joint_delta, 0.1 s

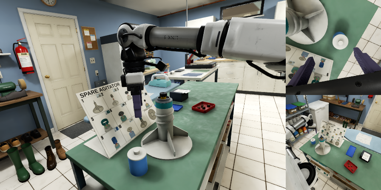R joints -102 103 82 82 79 99 144, 532 490 229, 0 0 -100, -81 59 0, 88. Torso joints 684. Base. Camera 155 719 403, 80 -53 -29, -57 -81 -9

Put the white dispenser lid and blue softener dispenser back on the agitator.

R500460537472538463515500 B500500500
